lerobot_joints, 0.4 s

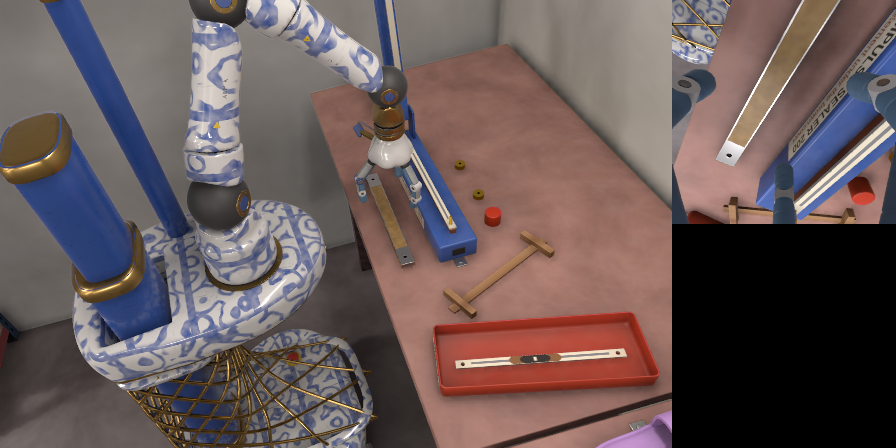R joints -52 21 -51 126 24 45 -10, 401 47 861, -4 1 -100, 100 -9 -4, 104, tips 0 -63 147, 51 30 147, -51 29 147. Torso joints 460. Camera 130 -788 1662, 11 70 -71, 94 -30 -15
{"j1.pos": -51.7, "j2.pos": 21.2, "j3.pos": -50.6, "j4.pos": 125.7, "j5.pos": 23.9, "j6.pos": 45.4, "j7.pos": -10.0, "grip.pos": 73, "thumb_x.pos": 0.0, "thumb_y.pos": -62.9, "thumb_z.pos": 147.0, "index_x.pos": 51.0, "index_y.pos": 29.6, "index_z.pos": 146.9, "middle_x.pos": -50.6, "middle_y.pos": 29.3, "middle_z.pos": 146.7, "t1.pos": 459.7}

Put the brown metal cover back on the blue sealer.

{"j1.pos": -48.7, "j2.pos": 23.2, "j3.pos": -46.3, "j4.pos": 131.0, "j5.pos": 29.1, "j6.pos": 36.3, "j7.pos": -14.4, "grip.pos": 52, "thumb_x.pos": 0.0, "thumb_y.pos": -50.7, "thumb_z.pos": 146.9, "index_x.pos": 34.8, "index_y.pos": 19.9, "index_z.pos": 146.9, "middle_x.pos": -34.7, "middle_y.pos": 19.8, "middle_z.pos": 146.7, "t1.pos": 459.6}
